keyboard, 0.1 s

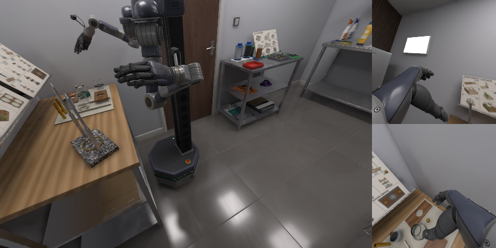R -807 196 1166, -31 75 -59, -76 18 62, 77, tips 15 1 124, 24 93 126, 6 93 125, -10 40 66, -21 39 60. L -189 164 442, -95 26 -17, 6 68 73, 96, tips 15 12 123, 21 -106 124, 4 -106 125, -13 -107 122, -28 -104 102. Base. Camera 1385, -3 62 78, 100 5 0

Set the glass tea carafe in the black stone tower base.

R> a7 f13 s6 i1 q4
